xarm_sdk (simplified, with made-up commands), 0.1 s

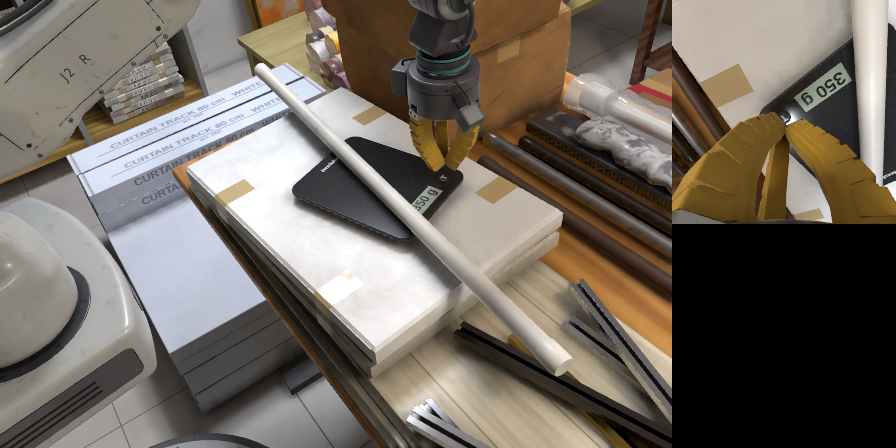R 597 -99 146, 0 0 -100, -98 22 0, 1. Camera 104 -540 664, 41 61 -68, 75 -65 -13
arm.set_servo_cartesian([596.6, -99.4, 146.2, 180.0, 0.0, -102.4])
arm.set_gripper_position(4)

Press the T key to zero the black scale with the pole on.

arm.set_servo_cartesian([595.9, -99.4, 153.8, 180.0, -0.1, -102.5])
arm.set_gripper_position(0)
